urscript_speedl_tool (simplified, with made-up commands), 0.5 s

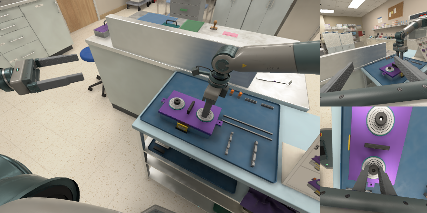R 204 514 415, 0 100 0, 51 0 86, 29. L -284 295 436, 89 7 46, 46 -4 -89, 128. Base. Camera 601, 0 76 66, 100 0 0

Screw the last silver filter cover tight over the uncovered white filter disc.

right: speedl(in_tool([-0.001, -0.001, 0.000, 0.00, 0.00, 1.99]), a=5)
right: rq_move(254)
left: speedl(in_tool([0.000, 0.000, 0.000, 0.00, 0.00, 0.00]), a=5)
left: rq_move(0)
set_base([0.000, 0.000, 0.000])
